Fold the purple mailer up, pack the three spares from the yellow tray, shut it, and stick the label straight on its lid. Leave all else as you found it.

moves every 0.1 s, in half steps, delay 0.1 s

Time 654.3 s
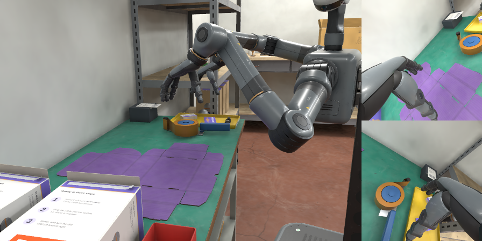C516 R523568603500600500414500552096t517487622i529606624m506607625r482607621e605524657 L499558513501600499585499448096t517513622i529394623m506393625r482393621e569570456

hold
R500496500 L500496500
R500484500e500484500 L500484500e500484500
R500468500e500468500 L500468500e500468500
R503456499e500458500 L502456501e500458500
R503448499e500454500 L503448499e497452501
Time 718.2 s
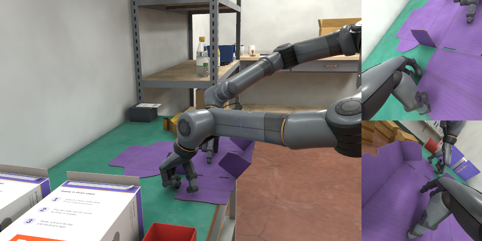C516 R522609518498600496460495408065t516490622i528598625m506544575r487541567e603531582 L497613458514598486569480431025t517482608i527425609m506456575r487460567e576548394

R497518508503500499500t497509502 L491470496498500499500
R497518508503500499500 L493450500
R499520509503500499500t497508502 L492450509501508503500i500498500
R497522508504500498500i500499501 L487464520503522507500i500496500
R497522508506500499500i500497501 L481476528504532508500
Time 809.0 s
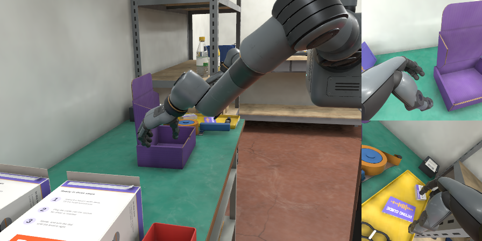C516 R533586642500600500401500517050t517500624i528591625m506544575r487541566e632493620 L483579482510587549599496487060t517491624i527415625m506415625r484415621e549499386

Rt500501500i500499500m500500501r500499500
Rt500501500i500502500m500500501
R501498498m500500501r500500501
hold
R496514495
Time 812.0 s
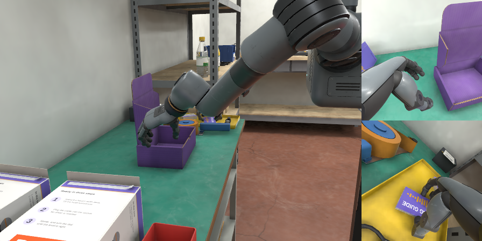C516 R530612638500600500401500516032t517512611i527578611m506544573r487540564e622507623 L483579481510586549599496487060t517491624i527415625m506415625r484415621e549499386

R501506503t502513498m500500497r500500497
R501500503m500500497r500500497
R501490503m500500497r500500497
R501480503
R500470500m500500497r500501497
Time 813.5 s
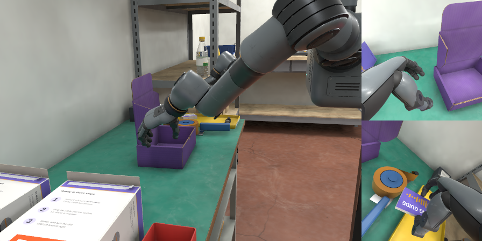C516 R519584610500600500403500523031t517514611i527578610m506545564r487542557e623496621 L483579482510587549599496487060t517491624i527415625m506415625r484415621e549499386

R465484405500506500500e442498497
R463488404500508500500
R463494404499508502500
R462496405499506502500
R461500407500506500500e417510481
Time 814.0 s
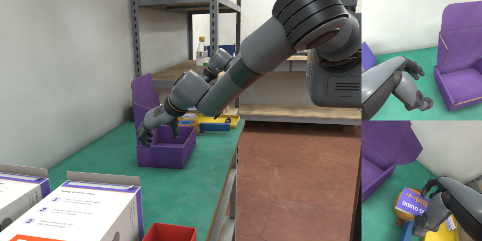C516 R511581587500600500404500529031t517514611i527578610m506545564r487542557e609497620 L483579482510587549599496487060t517491624i527415625m506415625r484415621e549499386

R458502407500506500500e409508471
R456506408500506500500
R453508409500506500500
R452508410500506500500
R449508414e415518444
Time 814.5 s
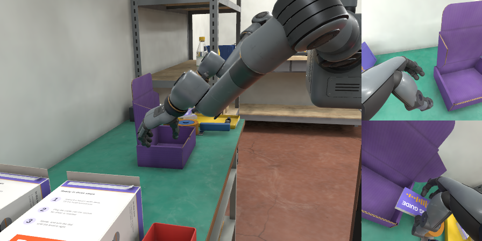C516 R498582560500600500406500535031t517514611i527578610m506545564r487542557e581502610 L483579482510587549599496487060t517491624i527415625m506415625r484415621e549499386

R444508415e420516437
R447508421e431512437
R468504450499500502500e462508463
R489500483
hold
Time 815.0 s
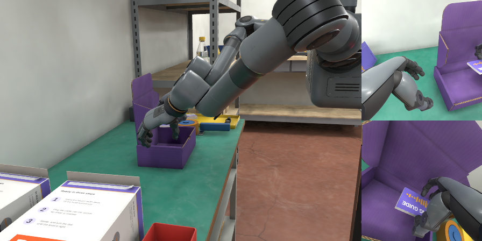C516 R487584541500600500407500536031t517514611i527578610m506545564r487542557e567504598 L482579481510586549599496487060t517491624i527415625m506415625r484415621e549499386

hold
hold
hold
R500544500
R501588503
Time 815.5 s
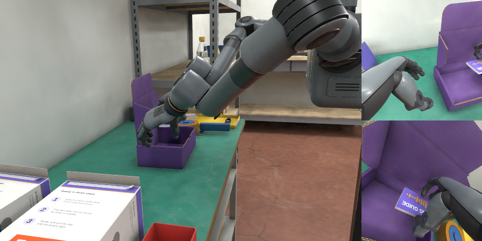C516 R487584542500600500407500536031t517514611i527578610m506545564r487542557e567505598 L483579482510587549599496487060t517491624i527415625m506415625r484415621e549499386

R502608501e484562484
R500600500e486556481
R501570498e493542488
R502538501e497524493
R502524501
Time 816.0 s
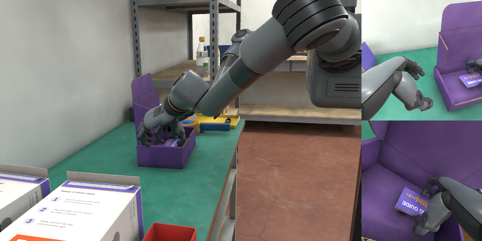C516 R486607542500600500407500536031t517514611i527578610m506545564r487542557e564518595 L482579482510587549599496487060t517491624i527415625m506415625r484415621e549499386

R500520500
R500514500
hold
hold
Rt501509499i499492498
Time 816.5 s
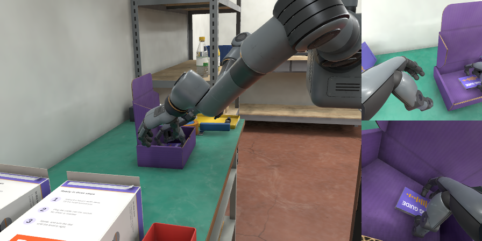C516 R486611542499600500407499536031t517514611i527578610m506545564r487542557e564521594 L483579482510587549599496487060t517491624i527415625m506415625r484415621e549499386

R502500501t501503500i500497500
R502496501t500500501i500500501
R500490500t500499502i500501502
R500480500t500498502i500502503
R500466500t500498503i500502504
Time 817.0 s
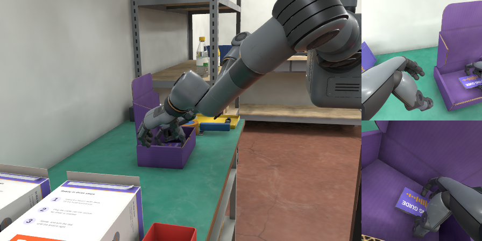C516 R487610542500600500407500536033t517513612i527579612m506545564r487542557e564520594 L483579482510587549599496487060t517491624i527415625m506415625r484415621e549499386

R500440500t500495506i500506508m500499505r500499504e505462511
R500416500t500495506i500506507m500500506r500499505e506444513
R500404500t500496504m500500506r500499505e512442515
R504410505m500500506r500499506e514448514
R524440535m500499505r500499505e538456537
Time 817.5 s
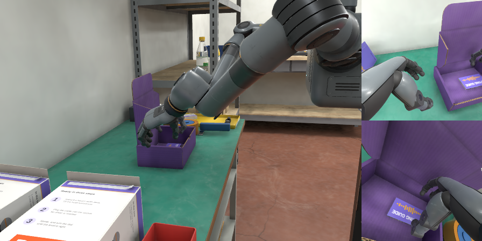C516 R487590542499600499407500536043t517507619i527586620m506545570r487541562e566510597 L483579482510586549599496487060t517491624i527415625m506415625r484415621e549499386

R546472572501502498500m500499504
R553490593500512500500r500500502
R550494598500522500500m500500501
R543496598500528500500e559484537
R536498598501530498500
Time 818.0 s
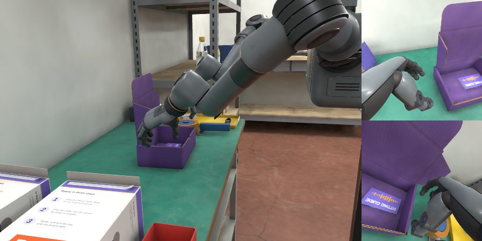C516 R499584565499600500413499549042t517506619i527586621m506544575r487540567e584502612 L483579482510587549599496487060t517491624i527415625m506415625r484415621e549499386

R529498601501530498500
R524502605499530497500
R518502606500530500500
R516502606500530500500e537490513
R512504604500530500500
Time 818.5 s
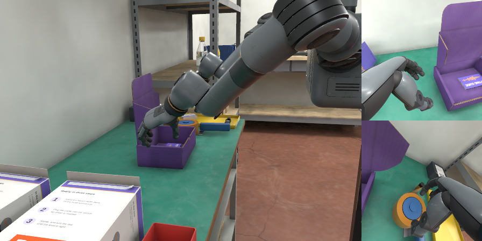C516 R505584591500600500428500569042t517506619i527586621m506544575r487540567e595501617 L483579482510587549599496487060t517491624i527415625m506415625r484415621e549499386

R509502602500528500500
R510506605501530498500
R507504608503530499500
R507504605502530501500e508502503
R507504605500530500500e500498500
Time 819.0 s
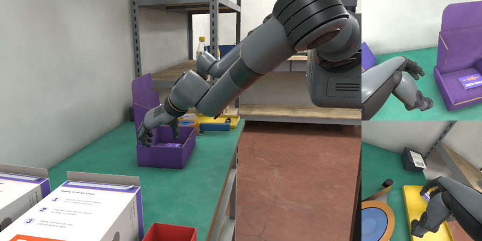C516 R507585619500600500450500586042t517506619i527586621m506544575r487540567e602501619 L483579482510587549599496487060t517491624i527415625m506415625r484415621e549499386

R508502604500528500500
R510502605502528501500
R514502605502530501500
R515502597500528500500
R509500559500518500500
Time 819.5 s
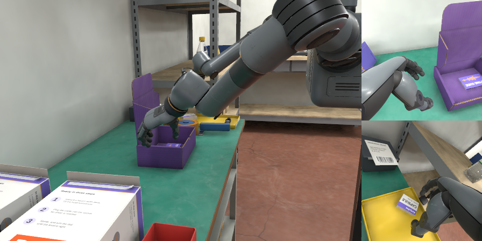C516 R510586648500600499475501597042t517506619i527586621m506544575r487540567e602502620 L483579482510587549599496487060t517491624i527415625m506415625r484415621e549499386

hold
R500498500503500499500
hold
R497506501
R484538502e471514493
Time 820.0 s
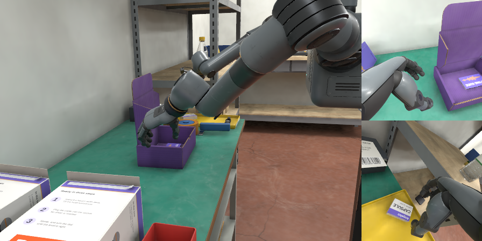C516 R511586653500600500480500598042t517506619i527586621m506544575r487540567e601503619 L483579482510586549599496487060t517491624i527415625m506415625r484415621e549499386

R472572503
R474590502
R486588503
R494560501
R500528500
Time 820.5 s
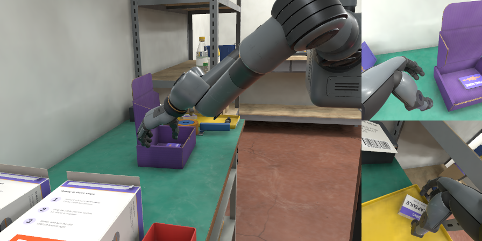C516 R506605653500600500480500598042t517506619i527586621m506544575r487540567e591512617 L482579482510587549599496487060t517491624i527415625m506415625r484415621e549499386

R501512498
R501510498
R500506500
R500502500
hold
